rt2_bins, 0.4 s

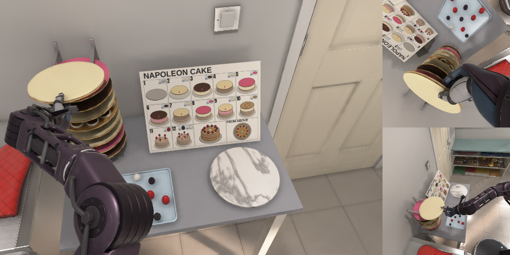R 660 3 1200, 98 20 1, 1 0 -100, 5, tips 13 30 105, 20 47 105, 5 47 105, -8 33 50, -18 33 45. Base. Camera 140 -344 1721, 65 4 -76, 5 -100 -1

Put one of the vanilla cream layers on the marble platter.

0 67 113 144 132 113 128 255 128 128 128 128 128 128 128 129 129 128 128 127 128 129 127 128 128 128
